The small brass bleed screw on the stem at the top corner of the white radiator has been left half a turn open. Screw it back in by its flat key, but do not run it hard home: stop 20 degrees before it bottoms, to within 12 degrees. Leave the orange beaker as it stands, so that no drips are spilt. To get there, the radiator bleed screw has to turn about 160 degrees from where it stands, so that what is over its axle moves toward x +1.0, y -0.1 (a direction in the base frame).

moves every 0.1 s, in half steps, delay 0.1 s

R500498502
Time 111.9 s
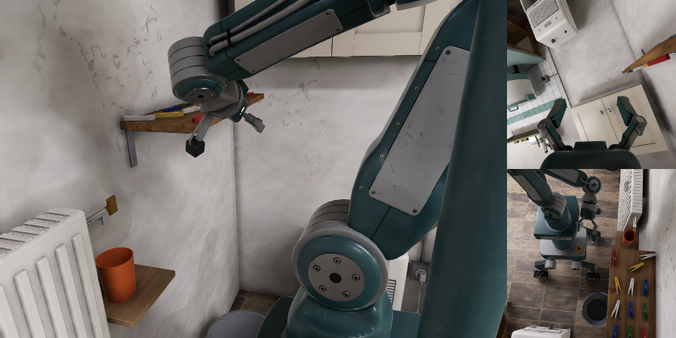C519 R494529406526549583417467545070

B496499500
B487496500
R504498501 B474491500
B462486500
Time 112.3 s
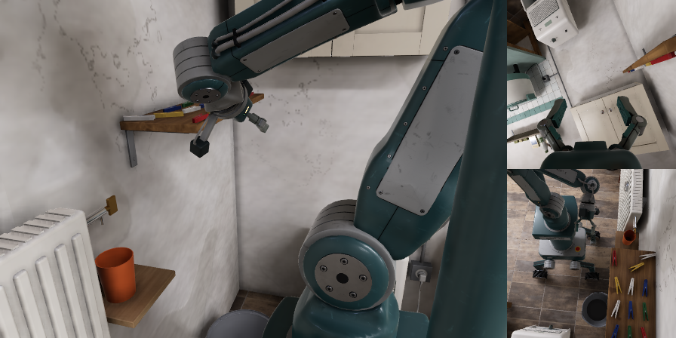C519 R497529406526549583417467545070

B452483499
B445481499
B442480499
B441480500
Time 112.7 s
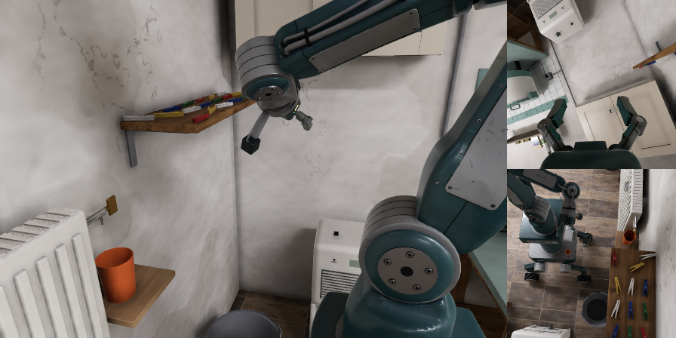C519 R520529410526549583417467545070

B444481500
B450483500
B459486499
B470490499
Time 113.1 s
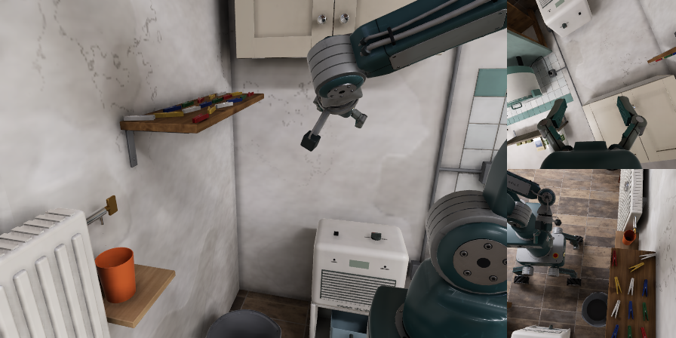C519 R544530413526549583417467545070

B482494500
hold
hold
hold
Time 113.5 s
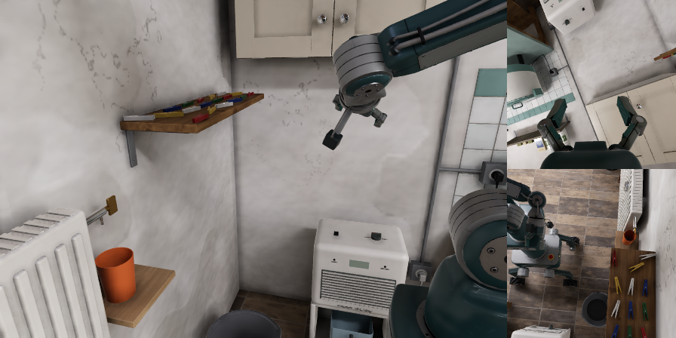C519 R551530415526549583417467545070

hold
hold
hold
hold
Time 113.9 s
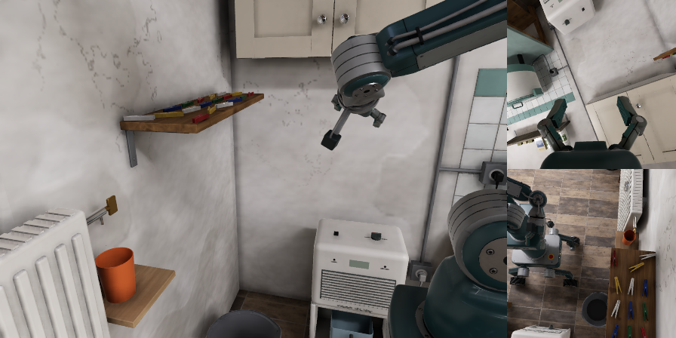C519 R551529414526549583417467545070

hold
hold
hold
R494504501491500502473
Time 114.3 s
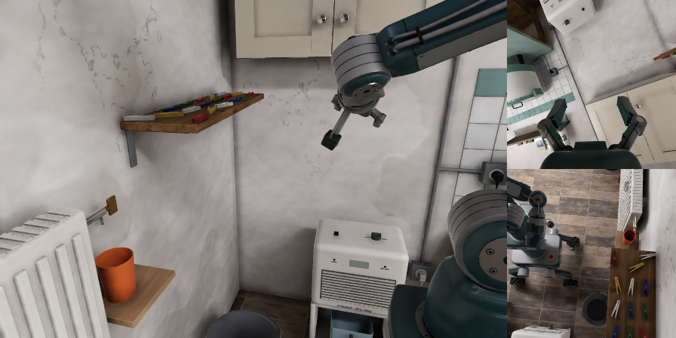C519 R551529414526549583417467545070

R485512501483500504500
R475524503474500505500
R467530501468500507500
R463534500463500508500
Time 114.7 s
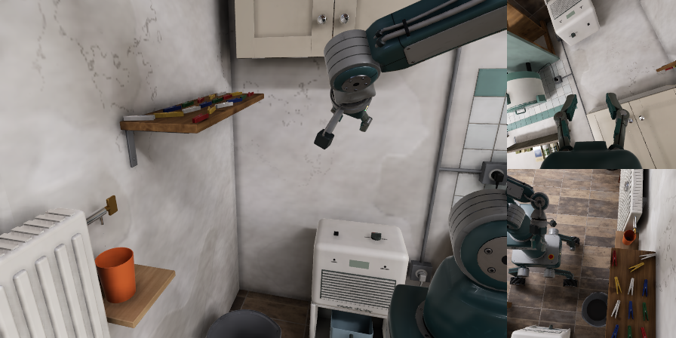C519 R547534414525561575418472550043

R463534500463500508500
R461534500463500508500
R462532498463502508500
R462532498463502510500
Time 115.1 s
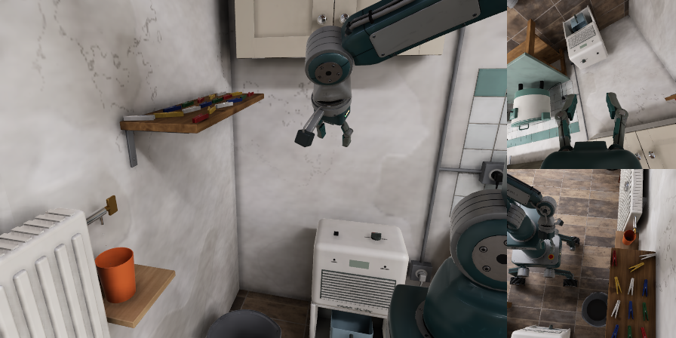C519 R539541414521580556420482557043

R462532498463500510500
R461532500463500510500
R461534500463500510500
R461534500464500513500
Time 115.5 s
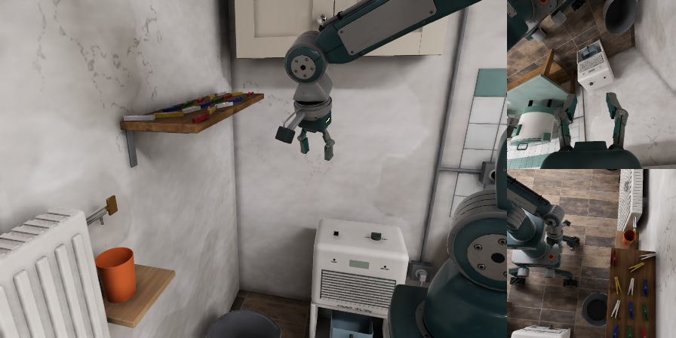C519 R530549413516594531421493561043

R462534498464500513500
R464534498464500513500
R463532500464502513500
R461532500464502513500
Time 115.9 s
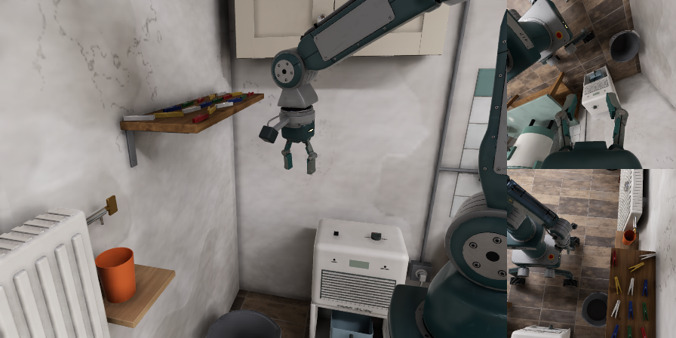C519 R522557412507600506422502562043

R461534500464500513500
R461532500464500515500
R459530499466500515500
R460530497466500515500
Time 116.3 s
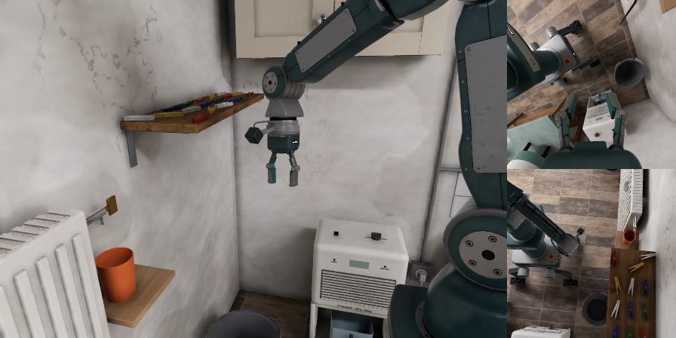C519 R513564412498598479421511561043

R459530499466500517500
R459528501466502517500
R457528499466500517500
R457526499466500517500
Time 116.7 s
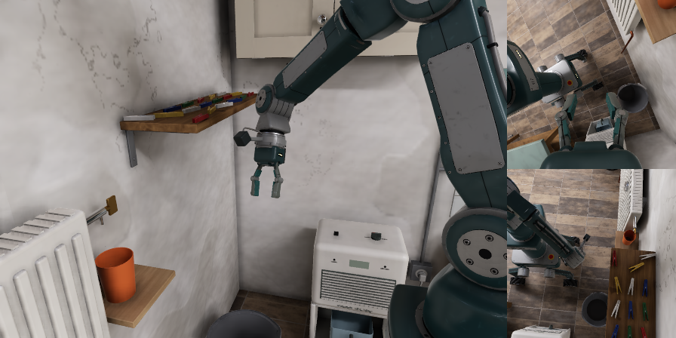C519 R502572412486587452419518556043

R455524499466500517500
R453524498468498518500
R453524500468498518500
R451520500468498518500
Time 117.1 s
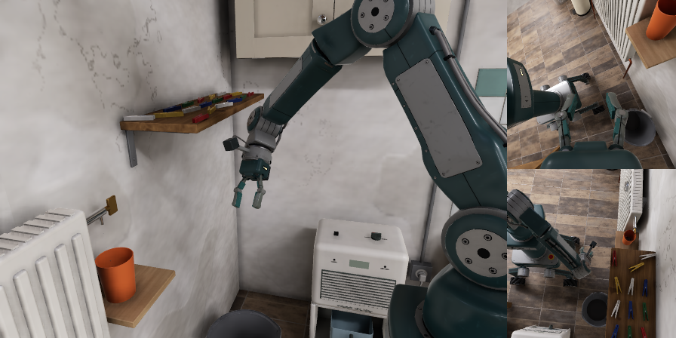C519 R493577412478572434417521551043

R449520499466498517500
R445518498467498519500
R443516500467498519500
R438512501467498519500
